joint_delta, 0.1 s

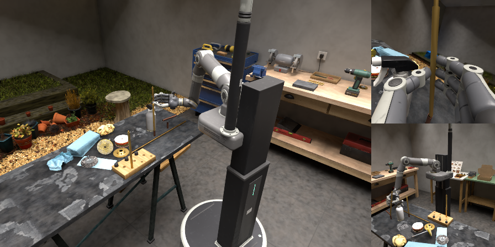R joints 18 73 0 91 -39 -102 125, 734 55 193, 62 78 1, 77 -61 20, 6, tips 0 -16 175, 30 14 178, 0 14 178, -30 14 177. Torso joints 893. Base. Camera -718 991 1024, 66 -56 -51, -64 -77 3

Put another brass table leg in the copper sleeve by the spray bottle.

R499499500504500501500494t500522490i500487495m500488495r500489496 B500500500
